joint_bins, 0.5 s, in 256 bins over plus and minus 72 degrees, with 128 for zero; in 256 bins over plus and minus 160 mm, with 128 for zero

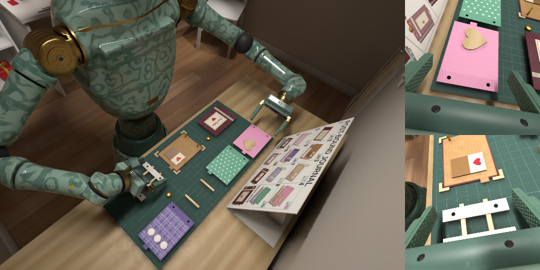R joints 18 62 -35 112 -91 65 -92, 362 -193 51, 1 81 -59, 100 0 1, 110. L joints 54 43 -47 58 -93 97 -123, 541 262 67, 0 -83 -55, -100 0 0, 110. Torso joints 329. Base. Camera 693 -396 780, -34 49 -80, 74 66 9

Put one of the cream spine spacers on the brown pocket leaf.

128 125 126 125 127 127 126 255 128 128 128 128 128 128 128 255 128 128 128 128
